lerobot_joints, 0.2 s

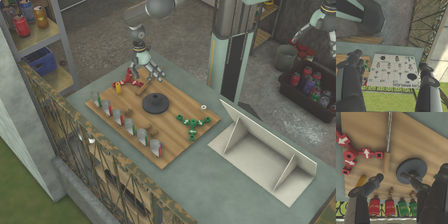R joints 90 63 128 108 64 -14 52, 38 -592 107, 17 -1 -98, 66 74 11, 37, tips 0 -29 145, 23 103 129, 0 26 147, -23 103 129. L joints 128 2 -110 93 -69 37 23, 482 -48 448, 0 0 -100, 93 37 0, 126, tips 0 76 145, 23 -74 147, 0 -74 147, -23 -74 147. Torso joints 887. Camera 1229 -950 1232, -62 25 -75, 38 92 0
{"right_j1.pos": 89.8, "right_j2.pos": 63.2, "right_j3.pos": 128.0, "right_j4.pos": 108.1, "right_j5.pos": 63.7, "right_j6.pos": -13.8, "right_j7.pos": 52.5, "right_grip.pos": 30, "right_thumb_x.pos": 0.0, "right_thumb_y.pos": -28.7, "right_thumb_z.pos": 145.1, "right_index_x.pos": 23.0, "right_index_y.pos": 102.6, "right_index_z.pos": 129.2, "right_middle_x.pos": 0.0, "right_middle_y.pos": 26.4, "right_middle_z.pos": 146.9, "right_ring_x.pos": -23.0, "right_ring_y.pos": 102.6, "right_ring_z.pos": 129.2, "left_j1.pos": 127.7, "left_j2.pos": 2.2, "left_j3.pos": -110.3, "left_j4.pos": 93.4, "left_j5.pos": -69.0, "left_j6.pos": 36.5, "left_j7.pos": 23.2, "left_grip.pos": 100, "left_thumb_x.pos": 0.0, "left_thumb_y.pos": 75.8, "left_thumb_z.pos": 144.9, "left_index_x.pos": 23.0, "left_index_y.pos": -74.1, "left_index_z.pos": 146.5, "left_middle_x.pos": 0.0, "left_middle_y.pos": -74.1, "left_middle_z.pos": 146.5, "left_ring_x.pos": -23.0, "left_ring_y.pos": -74.1, "left_ring_z.pos": 146.5, "t1.pos": 887.1}

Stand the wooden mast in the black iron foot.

{"right_j1.pos": 90.0, "right_j2.pos": 72.0, "right_j3.pos": 133.1, "right_j4.pos": 108.2, "right_j5.pos": 64.0, "right_j6.pos": -19.8, "right_j7.pos": 47.6, "right_grip.pos": 29, "right_thumb_x.pos": 0.0, "right_thumb_y.pos": -28.8, "right_thumb_z.pos": 145.0, "right_index_x.pos": 23.0, "right_index_y.pos": 102.1, "right_index_z.pos": 129.1, "right_middle_x.pos": 0.0, "right_middle_y.pos": 26.3, "right_middle_z.pos": 146.9, "right_ring_x.pos": -23.0, "right_ring_y.pos": 102.1, "right_ring_z.pos": 129.1, "left_j1.pos": 127.7, "left_j2.pos": 2.2, "left_j3.pos": -110.3, "left_j4.pos": 93.3, "left_j5.pos": -69.0, "left_j6.pos": 36.5, "left_j7.pos": 23.1, "left_grip.pos": 100, "left_thumb_x.pos": 0.0, "left_thumb_y.pos": 75.8, "left_thumb_z.pos": 144.9, "left_index_x.pos": 23.0, "left_index_y.pos": -74.1, "left_index_z.pos": 146.5, "left_middle_x.pos": 0.0, "left_middle_y.pos": -74.1, "left_middle_z.pos": 146.5, "left_ring_x.pos": -23.0, "left_ring_y.pos": -74.1, "left_ring_z.pos": 146.5, "t1.pos": 887.1}
